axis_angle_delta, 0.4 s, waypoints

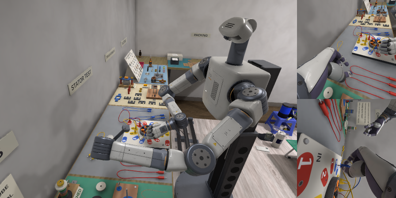R 469 5 65, 69 -44 -58, 63 75 18, 0, tips 17 41 124, 15 64 125, 7 45 63, -10 43 56, -22 42 51. L 612 199 157, -43 -25 -87, -51 86 0, 8, tips 15 -30 125, 15 -63 125, 6 -43 74, -10 -40 66, -22 -39 60. Base. Camera 550 777 744, -9 -87 -48, -100 9 3

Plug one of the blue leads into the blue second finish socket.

right position: -0.3 -0.4 -0.1; rotation: -0.95 0.32 -0.01 1.5; gripper: 0.1; thumb: 0.0 0.8 -0.3; index: 0.1 -0.8 -0.2; middle: 0.0 0.0 0.0; ring: 0.0 0.0 0.1; little: 0.1 0.0 0.1
left position: 0.0 0.0 0.0; gripper: 0.8; thumb: 0.1 0.0 0.0; index: 0.0 -0.1 0.0; middle: 0.0 0.0 0.0; ring: 0.0 -0.1 0.0; little: 0.1 0.0 0.0
base: 0.0 0.0 0.0
